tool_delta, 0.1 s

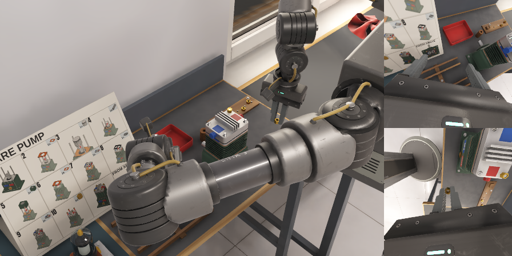R 242 892 1021, -4 100 1, -88 -4 47, 12. L -91 931 897, -10 75 66, 99 0 15, 94. Camera 1128, 0 67 74, 100 0 0

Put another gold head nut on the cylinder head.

R530528494501501452497 L500500500
